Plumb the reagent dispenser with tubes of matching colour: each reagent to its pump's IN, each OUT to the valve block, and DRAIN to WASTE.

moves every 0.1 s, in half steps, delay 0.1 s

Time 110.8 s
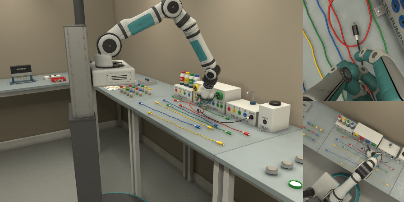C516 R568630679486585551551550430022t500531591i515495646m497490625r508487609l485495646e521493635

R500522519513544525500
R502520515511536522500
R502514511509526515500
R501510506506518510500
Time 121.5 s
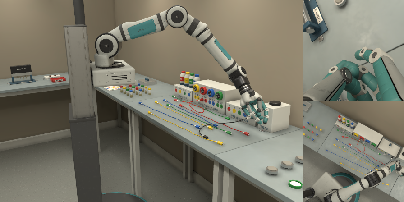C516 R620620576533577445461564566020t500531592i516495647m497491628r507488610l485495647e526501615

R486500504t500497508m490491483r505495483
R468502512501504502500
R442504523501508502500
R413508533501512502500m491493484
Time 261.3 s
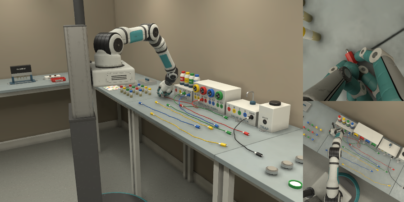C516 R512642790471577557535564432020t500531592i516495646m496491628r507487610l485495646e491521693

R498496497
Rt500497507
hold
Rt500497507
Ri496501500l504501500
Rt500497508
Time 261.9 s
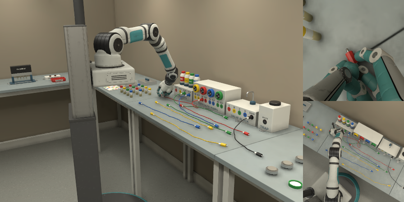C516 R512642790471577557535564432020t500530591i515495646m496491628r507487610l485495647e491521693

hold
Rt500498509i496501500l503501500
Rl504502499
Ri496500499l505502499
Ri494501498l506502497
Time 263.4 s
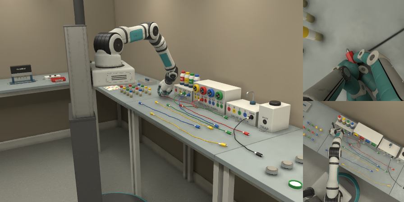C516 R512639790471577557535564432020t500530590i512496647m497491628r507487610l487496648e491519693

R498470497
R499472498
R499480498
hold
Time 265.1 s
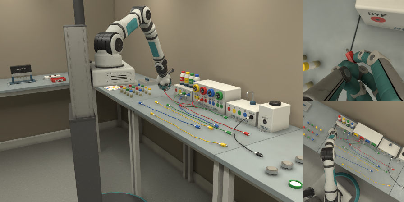C516 R518628783518583552471555422020t500530591i512496647m497491628r507487610l487497648e478497693

R519504496500558493500
R521506504506556490500
R523506512508554490500
R520506514508548493500
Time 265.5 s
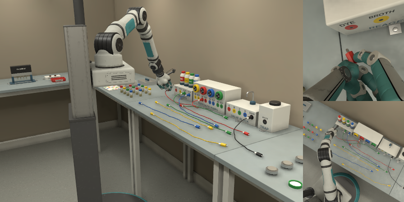C516 R524630784544581539442559444019t500530590i512496647m497491628r507487610l487497648e473501697

R516504511506540494500
R510504508504530495500
R507502503503520498500
R503498501502510499500
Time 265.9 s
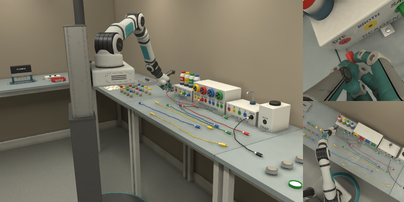C516 R527631786554578531433562460020t500530591i512496647m497491628r507487610l487497648e471508700

hold
R497498499502500499500
hold
R498498497
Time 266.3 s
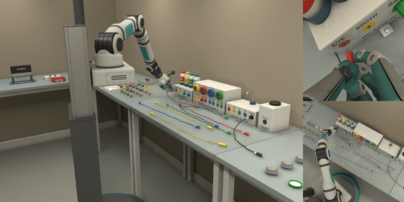C516 R528631786555578530432563463020t500530591i512496647m497491628r507487610l487497648e470508700

hold
R501496497
R504496500500502504500
R507496500501506506500
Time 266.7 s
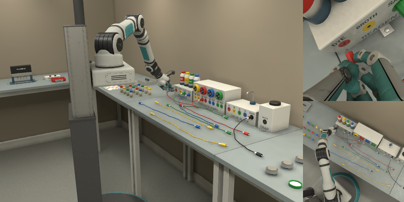C516 R528631786555578530432563463019t500530590i512496647m497491628r507488610l487497648e471508700

R508496502
R509496504
R510498501
R508498502
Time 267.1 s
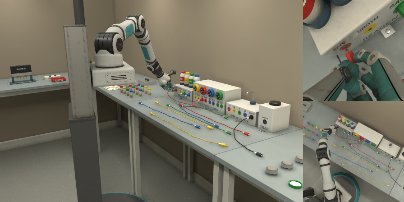C516 R530631787554579529429561465020t500530591i512496647m497491628r507487610l487497648e472510700

R508496502
R508494502t500498508i503500501r503498493l498499500
R508494502t500498509
R505494501t500498507
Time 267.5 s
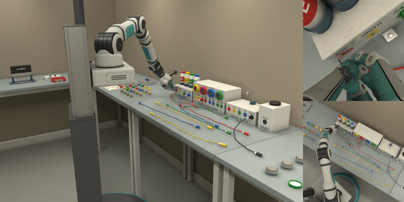C516 R532631788554579529429561465020t500530591i508497645m497491628r507488611l491497646e473511700

R503496501r503498493
hold
hold
Rt500498507
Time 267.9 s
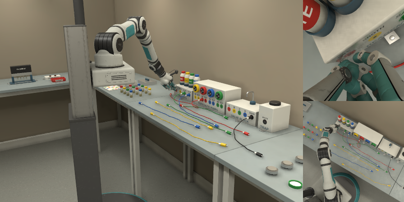C516 R533631788554579529429561465020t500530591i511497646m497491628r507487610l488496646e473511700

R495498496t500498508
R483502494501498497500t500498508
R468506493500496496500t500498508
R464508494501496495500
R468508493501496495500
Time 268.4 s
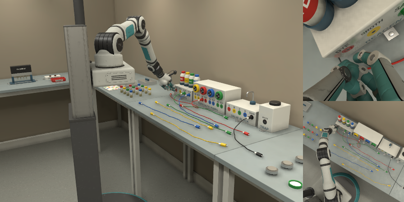C516 R528632788555578530432563464020t500531592i511497646m497491628r507488611l488496646e470510701

R480504493t500497506
R492500495
hold
hold
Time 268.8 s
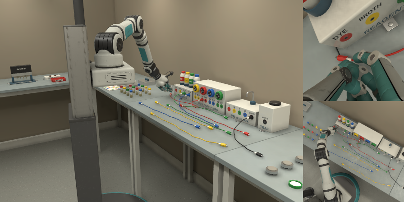C516 R525633787556577531433564463020t500530592i511497646m496492628r507488611l488496646e469510701

Ri504498500l496499500
Rt500497507
Rt500498508
hold
hold
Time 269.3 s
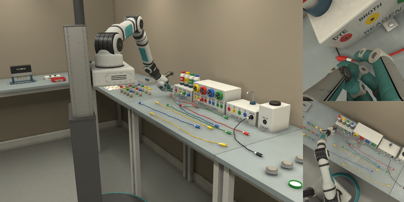C516 R525633787556577531433564463020t500531593i515495646m497491628r507488610l485495646e469510701

hold
Rt500497506
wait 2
R498500497501494497500
R497502495502488496500
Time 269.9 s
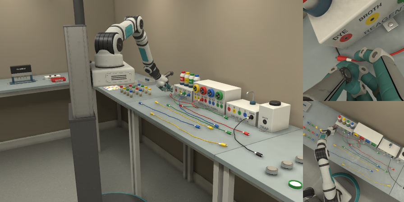C516 R525633787556576532434565462020t500530592i515495646m496492628r507488611l485495646e469510701

R496504493504478495500t500498507
R493504492504470495500t500498508
R493506492502466499500
R491506493501466502500
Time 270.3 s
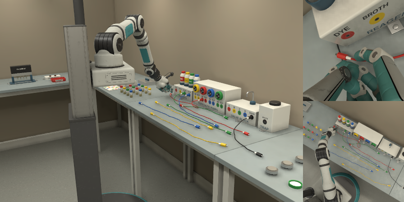C516 R524635787552574542443567453020t500531593i515495646m497491628r507488610l484495646e471508700

R493506492499468503500
R493506492497472502500t500497506
R494504494497480502500
R495500496497488502500
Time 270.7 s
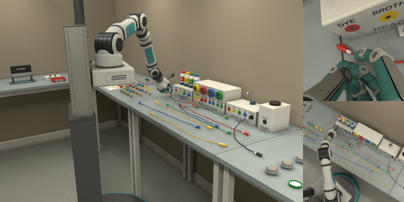C516 R523636786541576551453565441020t500531592i515495646m496492628r507488611l484495646e475506698

R498498497498494501500
hold
Rt500498507
Rt500498508
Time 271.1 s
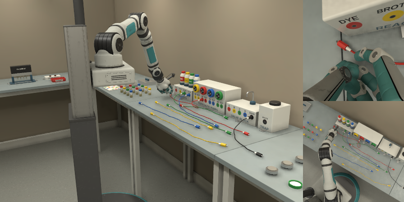C516 R523637786538577552455564438020t500530592i515495646m496491628r507488610l484495646e476506698

R500498500
R507504508
R513512518
R514520520t500497506
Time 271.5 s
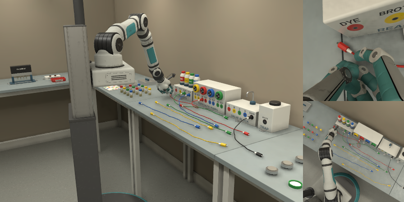C516 R525639789538577552455564438020t500531592i515495646m497492628r507488611l484495646e476509698

R513520518500498500500t500497506
R507516508500496500500
R498510501500492500500
R492504498502488499500
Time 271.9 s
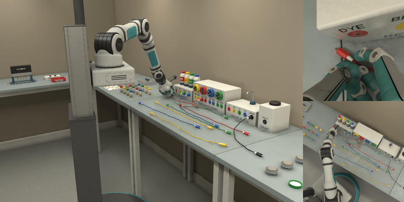C516 R526642791536577553457564436020t500530592i515495646m496492628r507488611l484495646e477514699

R489500497502484499500t500498507
R488498495500482500500t500498508
R486496499496480498500t500498508
R488496500496486498500l500501501
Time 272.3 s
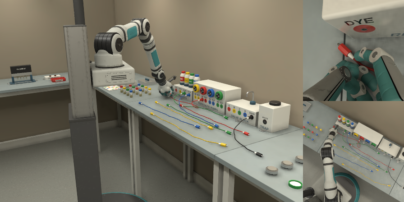C516 R523643792530577556466564431020t500531593i515495646m497491628r507488611l485495646e479514699

R493498500l500502501
Rt500497506l500501501
Rt500497506l499501501
Rl497501500
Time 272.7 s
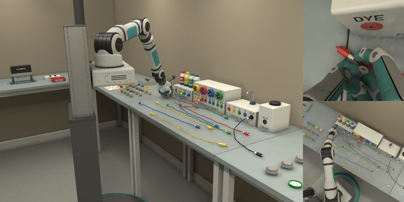C516 R522642792529577556467563430020t500530592i515495646m496492628r507488611l486495647e478514699

Rl496502500
hold
Rt500498508l495502501
R495496496497496499500l495502501
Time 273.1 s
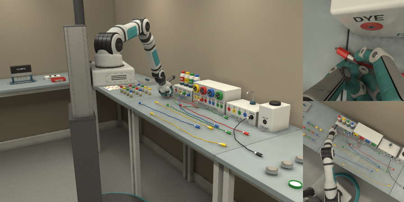C516 R522643792529577556467563430020t500530593i515495646m496492628r507488611l484495646e478514699

R493496497493490500500t500498508l495502502
R491496496487484498500l498503501
R488498495483480499500l502503500
R485498495481474500500t500497506l503503500
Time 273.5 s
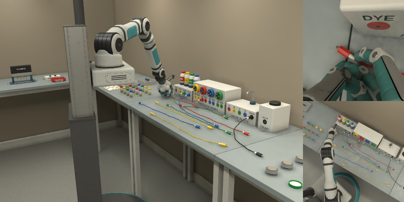C516 R520642792523583552477556420020t500531592i515495646m496492628r507488611l484495647e478513698

R484496493482472501500t500497506m495496494l504501500
R488498491489472504500l503501500
R490498492495476508500l502501499
R491498493500478507500l500502499
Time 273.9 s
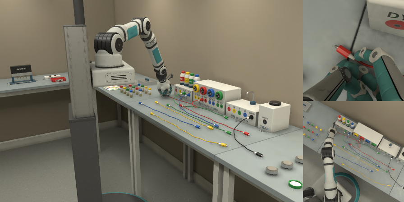C516 R518642791512587548490549414020t500530592i515495646m496492629r507488611l487494647e480513698

R491498496506480506500t500498508l496503500
R492498495511482507500l495503500
R494498494514484508500i500501501l495503500
R494498494515488505500i499502501l495501501
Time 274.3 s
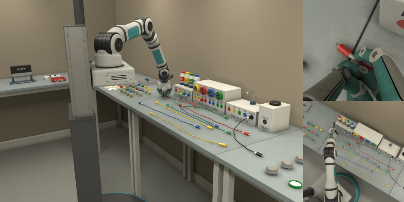C516 R516642791501584555498555416020t500531594i516494646m496491629r507488611l484497646e484513696

R492500495517492501500l498499501
R493500497516494500500t500497506l500496501
R495500496513496499500t500497506i499502499r504498493l502494501
R496500498l503495501
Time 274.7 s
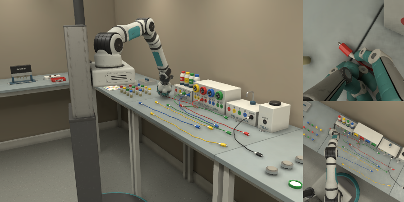C516 R515642790498577564502564423019t500530592i515495647m496492629r507488611l483494647e485514695

Ri502500499l502498500
Ri503500500l501501500
R498498497502500499500t500498508i503499500l500502500
hold
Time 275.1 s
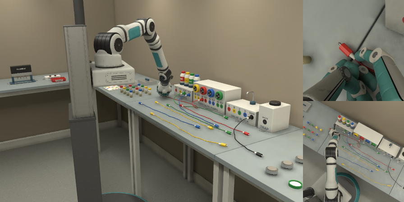C516 R515643791498577564502564423020t500530592i516495646m496491629r507488611l485494647e485514695

hold
Ri499500501
Ri498500500l500501499
Rt500497506i502499500l496500500
Rt500497506i503499500
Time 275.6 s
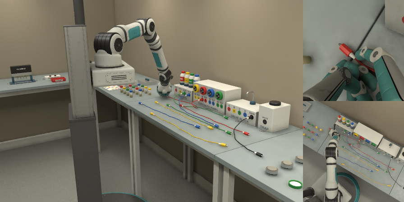C516 R515643790498576565502565424020t500531592i517495647m496492629r507488611l485495647e485514695

Ri503499500l496499500
hold
hold
Rt500498508
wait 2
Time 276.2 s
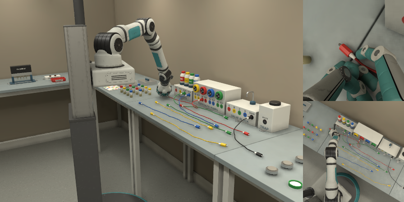C516 R515643790498576564502565424020t500530593i520494647m496491629r507488611l481494647e485514695

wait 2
Rt500497506
Rt500497506
hold
R499498498500498500500
R499498498500494500500
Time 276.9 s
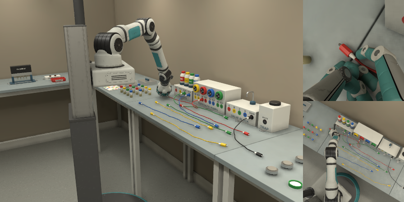C516 R515643791497577564503564424019t500530592i520494647m496491629r507488611l481494647e485514695

R502498499500490500500t500498507
R504496500500484500500t500498508
R504496500500476500500
R507498500500472500500
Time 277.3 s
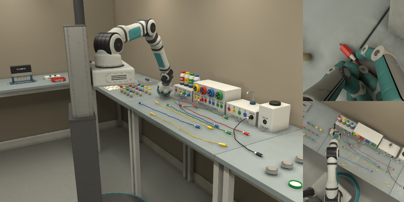C516 R515642791490577564512564424020t500530593i520494647m496491629r507487611l481494647e488516694

R507498500500470500500
R507498500500472500500t500497506
R504498500500478500500t500497506
R500498504500484500500
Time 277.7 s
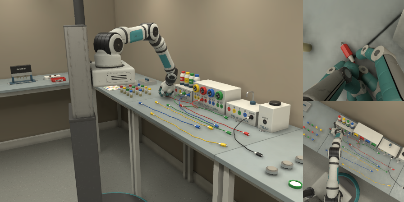C516 R517643791478577560526564428019t500530592i520494647m496492629r507488611l481494647e491522693

R495498512
R493498516502496499500
R489498516t500498507
R492496510t500498508
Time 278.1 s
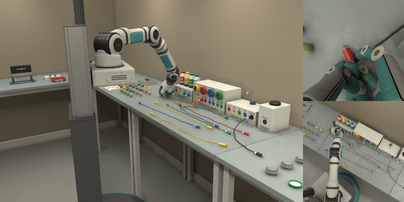C516 R516643795476577559530564429019t500530592i519493647m496491629r507487611l481494646e491525694

Rl499500501
hold
hold
R499498498t500497506i497501500l504501500
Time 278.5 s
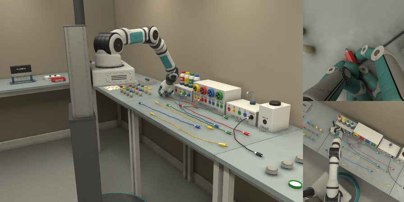C516 R515643795476577559530564429019t500530592i519494647m496492629r507488611l480494647e490525694

Rt500497506l504501500
Ri497501500
Ri497501500l503502500
Rt500498507i497501500l503503500
Ri497502500l502504500
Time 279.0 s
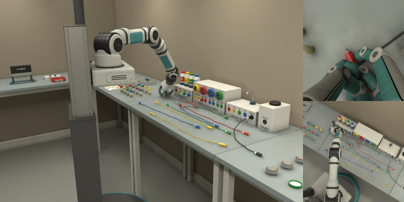C516 R515643795476577560530564429019t500530592i516495647m496491629r507488611l484494648e490526694

Rt500498508i497502500l502505500
Ri496501500l502506500
Ri497501500l503507499
Ri496501499l505507497
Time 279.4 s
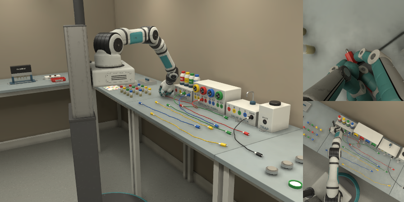C516 R515642795475576560530564430020t500530593i513496648m496491629r507488611l485495649e490525694

Rt500497506i495502498
Rt500497506i494502497
Ri494501497l504505498
Ri495500497
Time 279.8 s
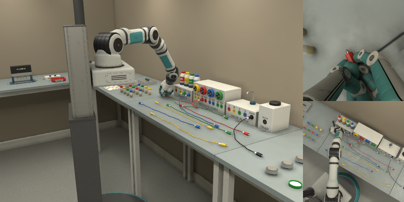C516 R515642796475576560530565430019t500530591i512497647m496492629r507488611l485496649e490526694

R500500496t500498507i496499498
R498498497i497498498
R498492497500500500500t500498507i498498498
R498486497t500498508i498498499
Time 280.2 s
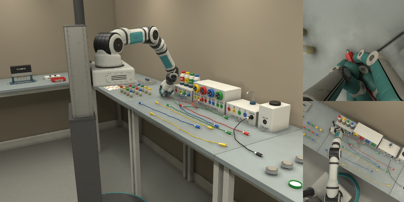C516 R515642795475576560529564429020t500530593i512495647m496491629r507487611l485497649e490525694

R499478498l504504497
R499472498i498501499l504503498
R498470497t500497506i497503499
R498470497t500497506i499503500l501502499
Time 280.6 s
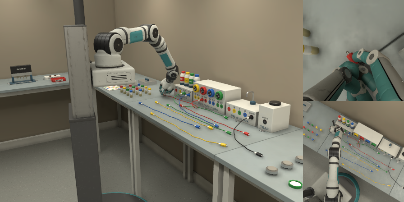C516 R515637795475576560529565429019t500530592i510495646m496492629r507488611l489502647e490521694

R499480498i501501500r503498493
hold
hold
Rt500498507i501500501
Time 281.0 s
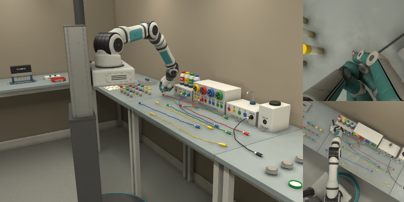C516 R516635795475576560529564429019t500530592i511497646m496491629r507488611l489503646e490519693

Rt500498508i504499501l497496501
Rl498494501
Rl498494500
Ri502499500l498495500
Rt500497506l497497500
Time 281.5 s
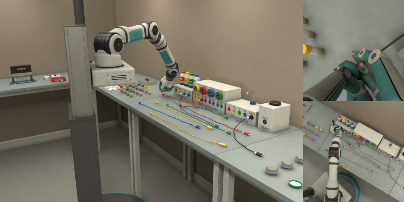C516 R516635795475576560529564429019t500530592i515495647m496492629r507488611l487496646e490519693

Rt500497506
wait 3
Rt500498507
Rt500498508
hold
hold
Ri502499500l498499500
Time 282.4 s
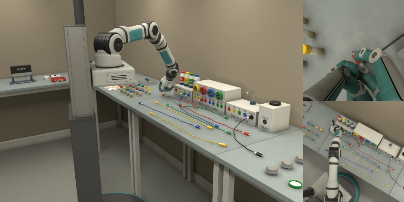C516 R516635795475576560529564429019t500530593i515495647m496492629r507488611l484495647e490519693

Rt500497506
Rt500497505
Rt500497506
hold
Rt500498507
Rt500498507
Rt500498508
hold
Rt500498507
hold
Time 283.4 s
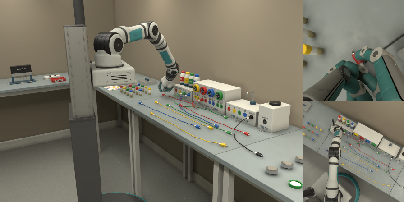C516 R516635795475576560529564429019t500530592i517494647m496492629r507488611l482494647e490519693

Rt500497506
Rt500497505
R502500492500496500500
R507504489500492500500t500498506
R512506486500488500500t500498507
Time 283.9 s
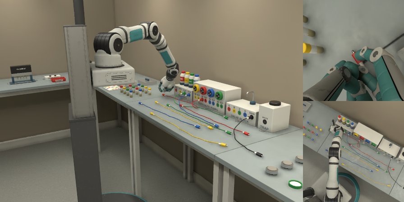C516 R516636794474577559531564430019t500530592i517494647m496492629r507488611l482494647e491520693

R511506484500486500500
R510506485500488500500t500498508
R507504489500490500500
hold
